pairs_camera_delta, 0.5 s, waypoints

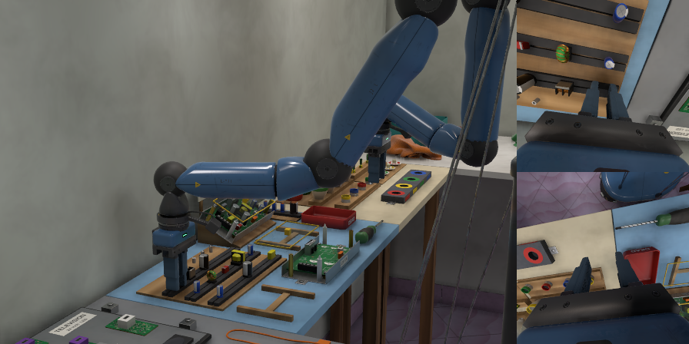R 326 12 2128, 1 97 24, -42 22 -88, 45. L -173 232 1631, 1 97 24, -44 22 -87, 19. Base. Camera 650, -1 -97 -24

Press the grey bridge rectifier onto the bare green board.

L: position x=+4 y=-37 z=-7 grip=-19 | base forward=+0 left=+0 turn_left=+0.0
